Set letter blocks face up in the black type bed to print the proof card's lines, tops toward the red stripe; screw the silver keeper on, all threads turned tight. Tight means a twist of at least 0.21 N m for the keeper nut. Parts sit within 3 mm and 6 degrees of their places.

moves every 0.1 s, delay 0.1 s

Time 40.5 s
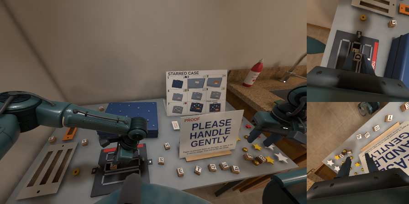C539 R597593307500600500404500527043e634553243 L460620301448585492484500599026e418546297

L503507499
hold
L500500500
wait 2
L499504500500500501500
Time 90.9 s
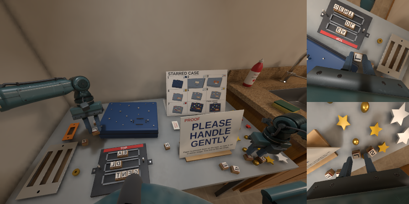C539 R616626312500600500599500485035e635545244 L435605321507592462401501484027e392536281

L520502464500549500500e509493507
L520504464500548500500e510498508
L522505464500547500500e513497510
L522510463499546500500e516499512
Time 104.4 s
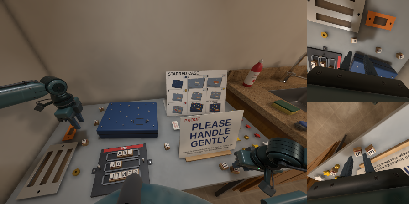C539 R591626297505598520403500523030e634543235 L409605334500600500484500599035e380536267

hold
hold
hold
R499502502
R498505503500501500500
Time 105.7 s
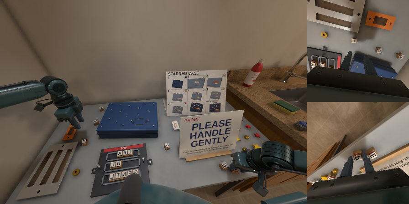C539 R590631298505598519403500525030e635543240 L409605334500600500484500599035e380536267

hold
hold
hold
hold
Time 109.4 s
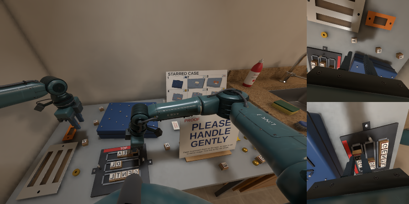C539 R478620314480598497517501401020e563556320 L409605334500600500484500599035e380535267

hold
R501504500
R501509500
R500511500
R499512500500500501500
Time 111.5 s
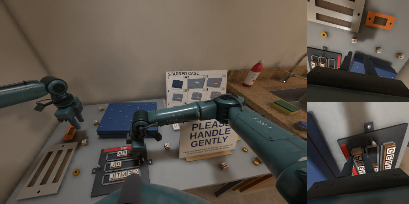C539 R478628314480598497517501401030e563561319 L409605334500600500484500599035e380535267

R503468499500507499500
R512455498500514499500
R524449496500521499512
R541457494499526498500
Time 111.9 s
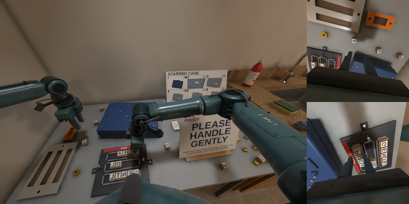C539 R480616314480598500505501400030e566555320 L409605334500600500484500599035e380535267

R554471492499528497500
R562486491499531497500
R565498489499534498500e555492477
R565505488498536498500e556496471
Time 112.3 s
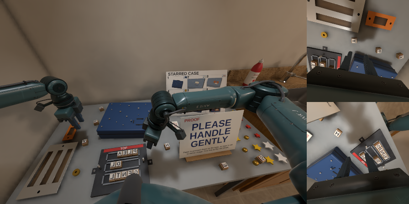C539 R502602311484599507464501407042e585548316 L409605334500600500484500599035e380535267

R565506488497536497500
R564507489497537497500
R564507491497538498500
R564507495497538498500
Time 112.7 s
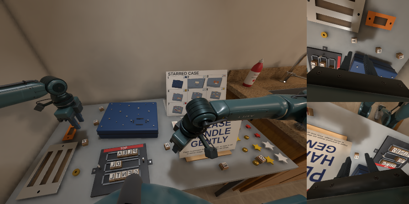C539 R533604306493599511417500445042e615546295 L409605334500600500484500599035e380535267

R564507500497538498500
R564507502497538499500
R564507502497538499500
R564507502497537499500
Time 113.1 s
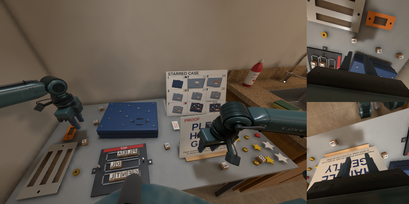C539 R557607306499600509400499492042e628545276 L409605334500600500484500599035e380535267

R563507502498537500500
R564507502498536500500
R564507502498534501500e504494460
R565508503498533501500e502497466
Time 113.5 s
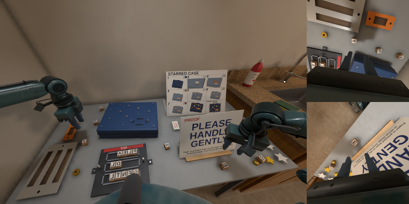C539 R585610308502600504412500547042e634540252 L409605334500600500484500599035e380535267

R565510503498531501500e500498476
R563513502499528501500e499497484
R560516502499525500500e500499491
R549520502500520500500
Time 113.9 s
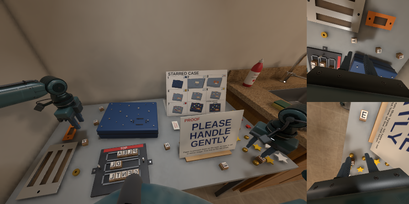C539 R612614310501600501443500582042e635538241 L409605334500600500484500599035e380535267

R535522502500514500500
R519521501500507500500
R507517501500503500500
R501510500
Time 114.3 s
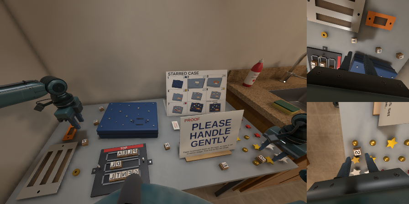C539 R629625311500600500463500593042e635539243 L409605334500600500484500599035e380535267

hold
hold
R500500500
hold
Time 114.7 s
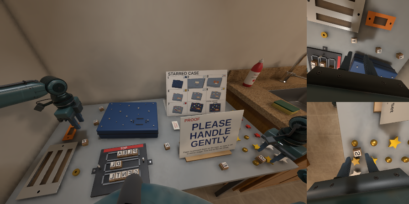C539 R629626311500600500463500593042e635539243 L409605334500600500484500599035e380535267

hold
R498505499
R496510498501501500500
R496514499
R499514500
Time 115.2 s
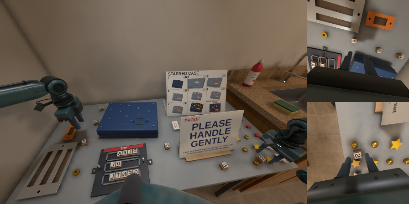C539 R628629310500600500464500593042e635539244 L409605334500600500484500599035e380535267

R500512500
R500509500
R500505500
R500502500
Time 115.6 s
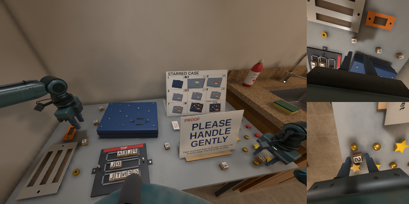C539 R628634310500600500464500593042e635539246 L409605334500600500484500599035e380535267

hold
R500500500500500500460
R500500500500500500460
R500500500500500500460
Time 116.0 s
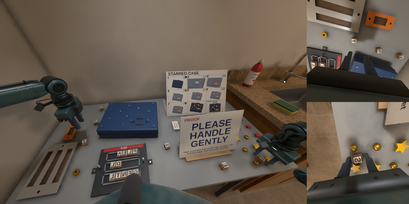C539 R628634310500600500464499593036e635539246 L409605334500600500484500599035e380535267

hold
hold
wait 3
R500486500500499500500
R498470500500498500500
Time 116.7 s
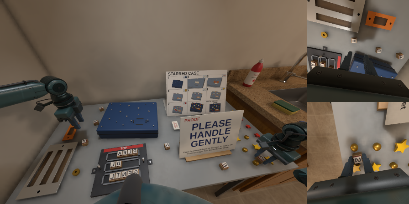C539 R628634310500600501464499593027e635539246 L409605334500600500484500599035e380535267

R489456500500492500500e500499480
R478449501499486500500
R464454501499481500500
R450465501499478501500
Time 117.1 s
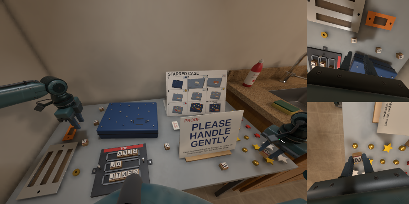C539 R623617310500600501454499589027e635539239 L409605334500600500484500599035e380535267

R441476502499475501500
R436486502500473500500
R434493501500471500500
R434497501499470501500
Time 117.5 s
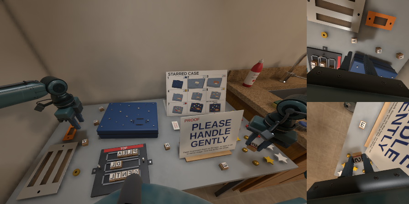C539 R599605310500600500425500566027e635539245 L409605334500600500484500599035e380535267

R435500502499469501500
R435501502500468501500
R435500501500467501500
R435500501500466501500e474507563
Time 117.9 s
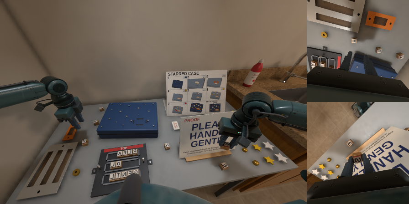C539 R571605310500600500403500524027e631543267 L409605334500600500484500599035e380535267

R436500501500466500500
R437500501500466500500
R436500501500466501500
R436500501500466501500
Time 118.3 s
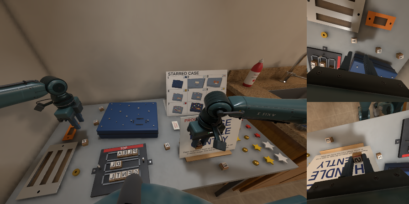C539 R543604310501600500404501473027e616546294 L409605334500600500484500599035e380535267

R436500501500467501500
R436500501500467501500e439501537
R435500501500467501500e438500530
R435500501500468501500e435500523
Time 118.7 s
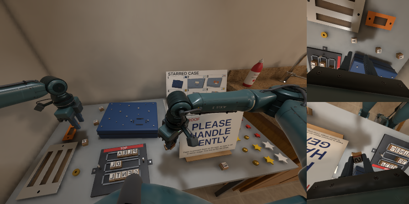C539 R515604310501600500429500429027e590548314 L409605334500600500484500599035e380535267

R434501501500469501500
R435502501500471501500
R435504501500473501500
R436508502500474501500
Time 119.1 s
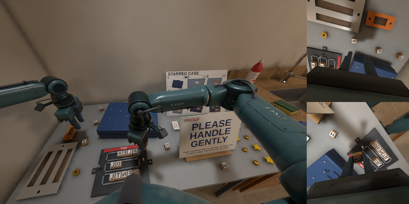C539 R484605310501600499474500403027e554549321 L409605334500600500484500599035e380535267

R439515502500477501500
R445522502500480502500
R460529501501484502500
R476531502501489501500
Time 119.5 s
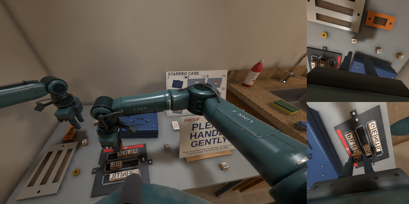C539 R461611310501600499505499400027e535551317 L409605334500600500484500599035e380535267

R489527502500494501500
R496520502500497501500
R500511501
hold
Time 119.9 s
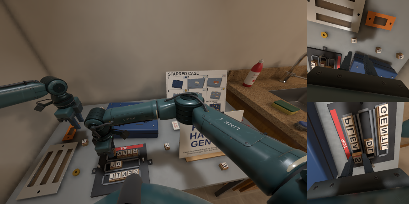C539 R454622310500600499517499401027e528557314 L409605334500600500484500599035e380535267

hold
hold
hold
R500504501501500500500
R500508501
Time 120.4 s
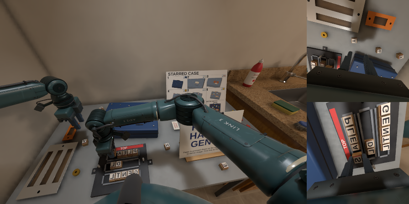C539 R454623310499600500517500401027e528557314 L409605334500600500484500599035e380535267

R500510501501500500500
R501511500
R501511500
R501510500
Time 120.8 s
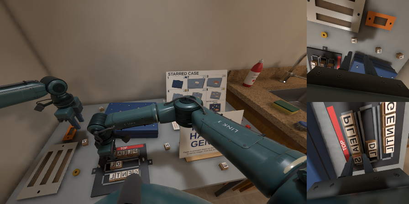C539 R454628310500600501517501401027e528559313 L409605334500600500484500599035e380535267

R501507500
R501505501
R501504501
R500503500
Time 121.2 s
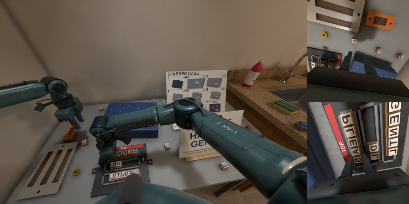C539 R454631310499600501517501401027e528561313 L409605334500600500484500599035e380535267

R500502500
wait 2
R500502500500500500510
R500502500500500500508
hold
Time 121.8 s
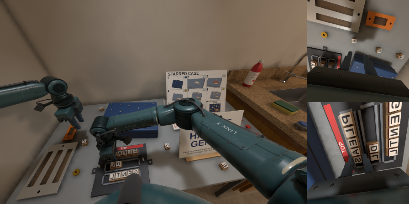C539 R454631310499600501517501401032e528561313 L409605334500600500484500599035e380535267

hold
R500499500
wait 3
R500485500500501500500
R503470502500504500500
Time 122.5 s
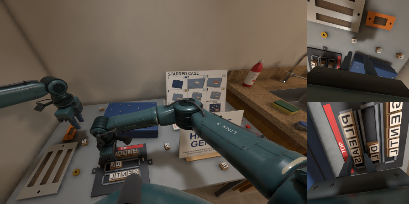C539 R454632310499600501517501401035e528561313 L409605334500600500484500599035e380535267

R515459508500510500500
R529455515500517500507
R542462522500522500500
R551473526499526499500
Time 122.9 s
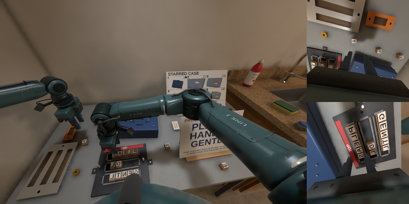C539 R463613315499600501498501400042e541551319 L409605334500600500484500599035e380535267

R557483529499529499500
R559489530499532499500
R559494531500533500500
R558496530500534500500
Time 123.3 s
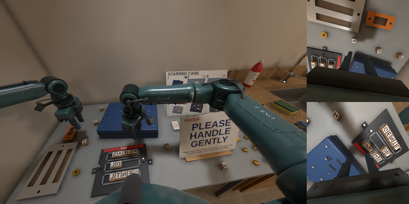C539 R487606328500600501454501411042e565548321 L409605334500600500484500599035e380535267

R557498530499534499500
R557501530499534499500
R557504530500534499500
R557506531500534500500
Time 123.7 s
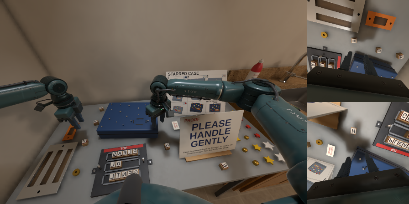C539 R509605340500600500420500440042e581548317 L409605334500600500484500599035e380535267

R556509532500533500500
R556512532500532499500
R558511529500530499500
R560507526500528500500
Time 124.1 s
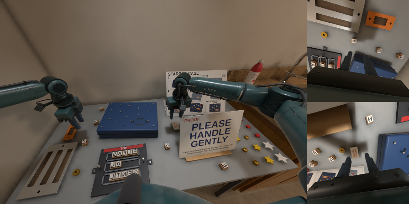C539 R533609354500600500401500487042e595549311 L409605334500600500484500599035e380535267

R562503523500525500500
R563501521501521500500
R563499519501514499500e518494486
R563500516500507499500
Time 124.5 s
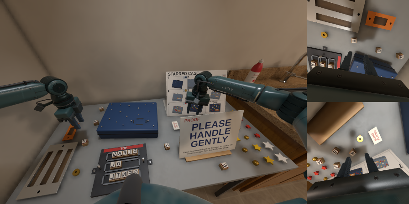C539 R560611365500600500403500525042e604549305 L409605334500600500484500599035e380535267

R560507515
R556517513
R540526509
R523532506
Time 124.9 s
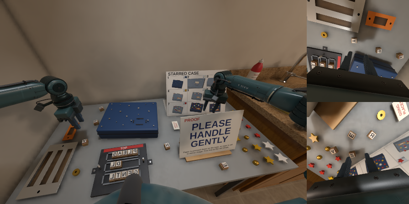C539 R586614372500600499405500531042e608549301 L409605334500600500484500599035e380535267

R510528503
R503520501
R500510500
hold
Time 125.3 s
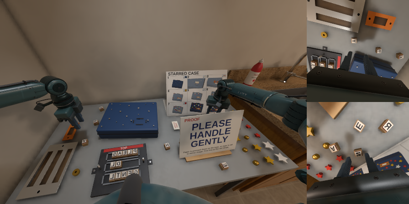C539 R592625374500600500405500531042e607554302 L409605334500600500484500599035e380535267

hold
R500500500
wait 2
R499505500
R498510500
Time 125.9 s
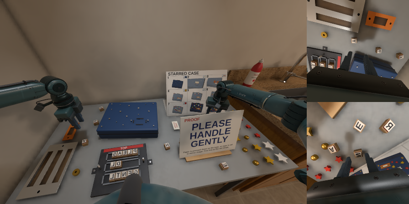C539 R592626374500600500405500531042e607554302 L409605334500600500484500599035e380535267

R499513500
R500514500
R500512500
R499508500
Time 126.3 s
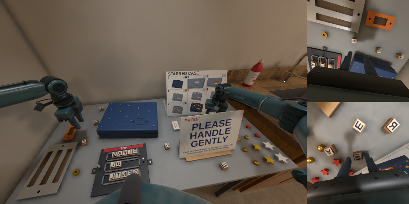C539 R592631374500600500405500531042e605556303 L409605334500600500484500599035e380535267

R500505500
hold
hold
R500500500501500500460
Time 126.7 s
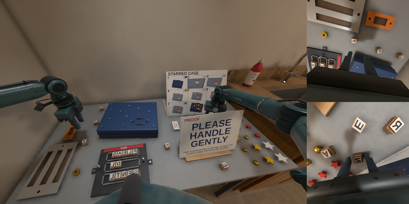C539 R592634374500600500405500531042e604557303 L409605334500600500484500599035e380535267

R500500500501500500460
R500500500500500500463
hold
hold
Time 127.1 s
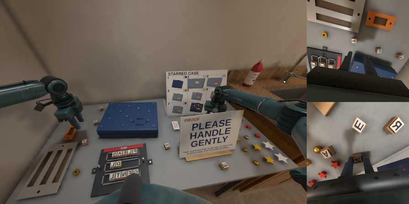C539 R592634374500600500405500531027e605557303 L409605334500600500484500599035e380535267

hold
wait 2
R500486500
R498470499
R490455496500499500500
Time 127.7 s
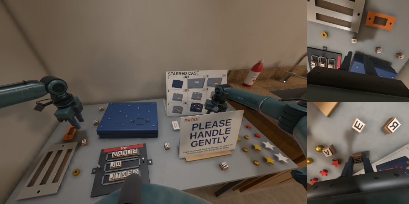C539 R591628374500600501405500531027e607555302 L409605334500600500484500599035e380535267

R478449493500497500500
R463455488499490500500
R450467483499483501500
R442480481499479501500e495489506
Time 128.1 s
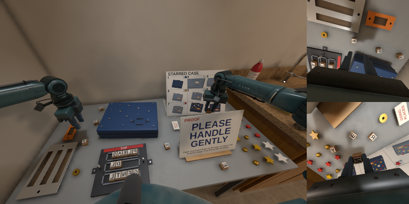C539 R580610369500600501402500520027e610549301 L409605334500600500484500599035e380535267

R439488480499476500500e489493511
R437494479499472500500
R438498478500470500500
R438500479500469501500
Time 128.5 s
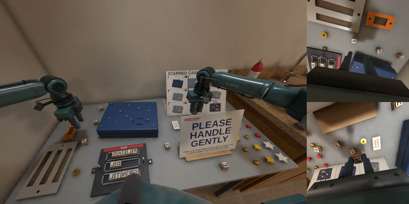C539 R554605360501600500402501482027e606545304 L409604334500600500484500599035e380535267

R438501479499468501500
R438500480499467500500
R440499480500467500500
R448496476500467501500
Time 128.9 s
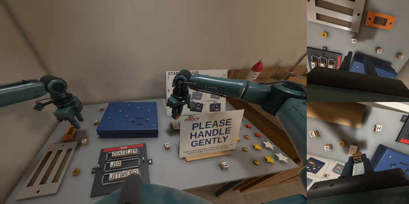C539 R524605349501600500426501433027e590547314 L409604334500600500484500599035e380535267

R455494470500467501500
R456496464500467500500
R453500459500468500500e469499510
R451503457500470500500e463499510
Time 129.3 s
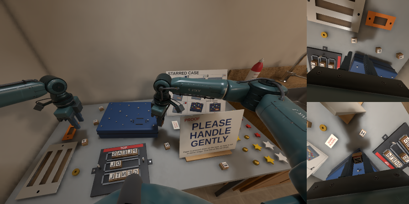C539 R506604336501600501462501407027e581547317 L409604334500600500484500599035e380535267

R451504456499472500500
R452507457499475500500
R452509458500478501500
R454515459500483501500
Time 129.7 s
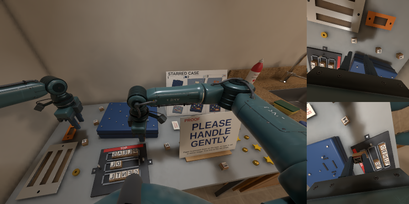C539 R486606317501600500502500400027e563548321 L409605334500600500484500599035e380535267

R458521463500488500500
R468527472
R480530482500499501500
R491525492
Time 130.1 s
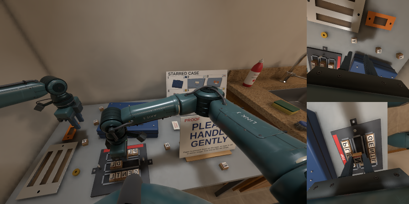C539 R469618302501600501517500401027e542555318 L410605334500600500484500599035e380535267

R497518497
R500510500
hold
hold
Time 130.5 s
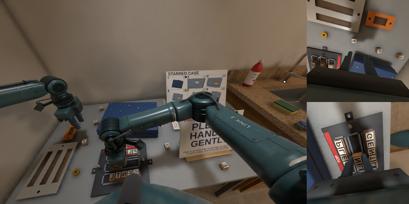C539 R468623301500600500517500401027e541558318 L409605334500600500484500599035e380535267

hold
hold
R500504500
R501508501500500501500
R501511500
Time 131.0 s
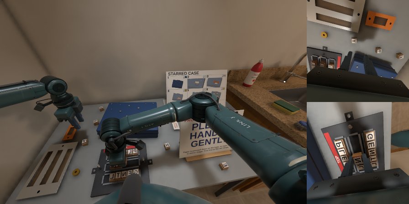C539 R469624301500600500517500401027e541558318 L409605334500600500484500599035e380535267

R501512500
R499511500
R499509500
R499507500
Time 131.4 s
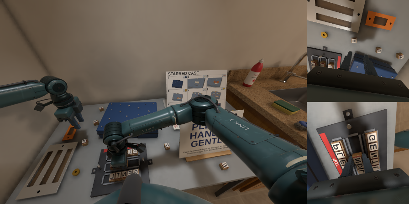C539 R469629301499600500517500401027e541561317 L409605334500600500484500599035e380535267

R499506500
R499504500
R500503500
hold
